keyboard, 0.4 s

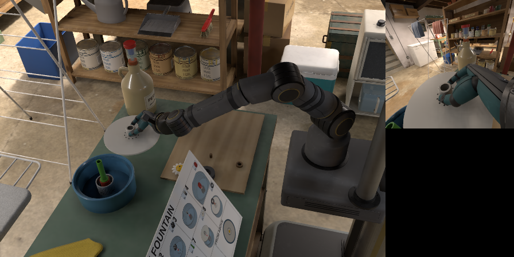R -251 875 982, -81 59 -5, -6 0 100, 15, tips 12 19 104, 13 55 105, 6 37 53. Base. Camera 1063, -4 67 74, 100 6 0

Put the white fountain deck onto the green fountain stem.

> a64 s57 q13 x15
